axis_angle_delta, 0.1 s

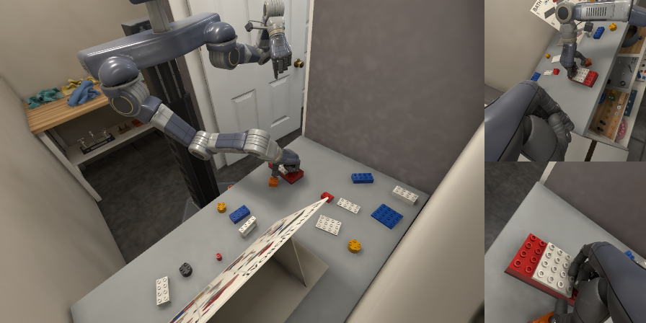R 500 75 25, 1 0 -100, 20 98 0, 20, tips 16 21 106, 18 69 102, 6 43 74, -10 41 66, -22 39 59. L 279 301 261, 1 0 -100, -77 64 -1, 0, tips 21 -44 80, 17 -48 125, 6 -43 75, -10 -41 66, -23 -38 59. Base. Camera 876 -396 651, -59 44 -67, 69 72 -13

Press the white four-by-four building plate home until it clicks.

right position: -0.3 -0.5 -0.7; rotation: -0.85 0.52 0.07 3.5; gripper: 2.5; thumb: 0.0 0.0 0.0; index: -0.3 1.1 1.1; middle: 0.0 0.0 0.0; ring: 0.0 0.0 0.0; little: 0.0 0.0 0.0
left position: 0.3 0.1 0.0; rotation: -0.20 0.98 0.06 0.2; thumb: 0.1 -0.1 0.0; index: 0.0 0.0 0.0; middle: 0.0 0.0 0.0; ring: 0.0 0.0 0.0; little: 0.0 0.0 0.0
base: 0.0 0.0 0.0
